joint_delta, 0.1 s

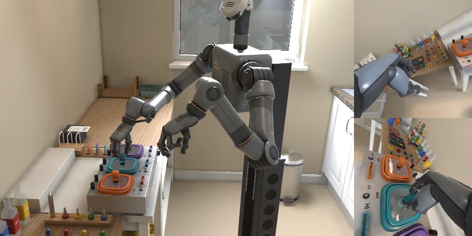R joints 34 36 -54 103 31 -59 31, 570 -34 1012, -1 0 -100, 83 55 0, 24, tips 17 26 123, 25 67 125, 6 67 125, -13 40 61. L joints 6 37 29 130 46 -106 7, 455 435 1240, 0 -1 -100, -100 -1 0, 36, tips 17 -20 124, 26 -73 124, 6 -73 124, -13 -40 67. Torso joints 844. Base. Camera 734 1464 1767, -25 -90 -36, -96 26 1

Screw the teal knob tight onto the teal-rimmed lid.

R460404509480281348772485t501504500i500496499m500497499r500501499 L500500500500500501500501t500500500i500500500m500499500r500500500 B500500500
